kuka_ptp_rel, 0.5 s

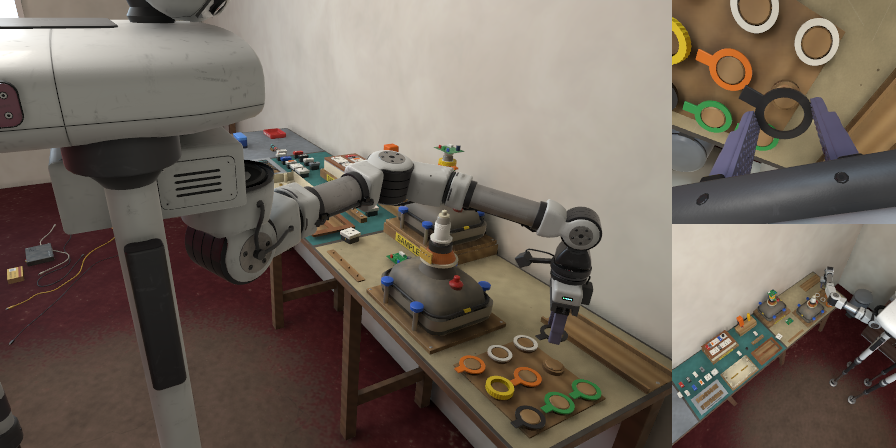R joints -24 93 100 75 84 81 -2, 839 -139 880, 0 -1 -100, 75 66 -1, 49. Torso joints 662. Base. Camera 92 -627 1470, 41 80 -43, 89 -45 2

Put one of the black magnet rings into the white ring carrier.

PTP_REL {A1 -17.41, A2 6.49, A3 -8.23, A4 17.89, A5 -4.16, A6 6.39, A7 20.64}
GRIP(38.5)
SET_torso({t1 -0.8})
